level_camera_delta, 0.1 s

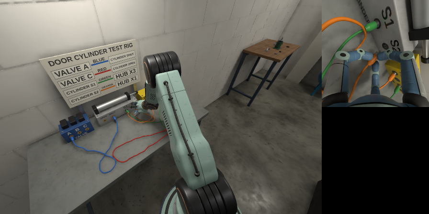R -174 662 690, -52 71 48, 32 -36 88, 13, tips 0 -15 132, 11 6 131, -13 8 132. Base. Camera 704, 0 68 73, 100 0 0

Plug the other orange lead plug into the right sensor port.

R497499500502514503487t500503498i500500500m503495496
